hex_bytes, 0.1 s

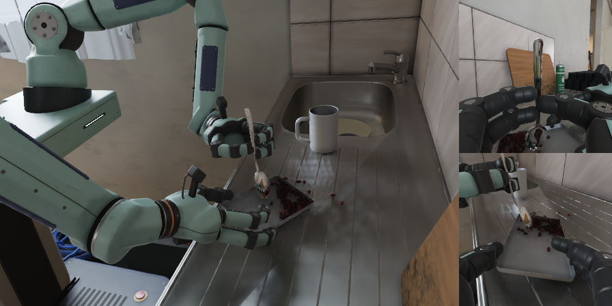R -16 430 579, 67 43 61, 65 7 -76, 86, tips 0 -60 176, 15 32 177, -15 65 178. L 14 344 658, 42 -14 -90, -91 -5 -41, 0, tips 0 12 159, 15 -7 160, -15 -7 160. Camera 469, -5 47 88, 99 11 0

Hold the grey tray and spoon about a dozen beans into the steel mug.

80080080080080080088E800800800800800800800800800800800800800800800FF2800800800800800800800800800
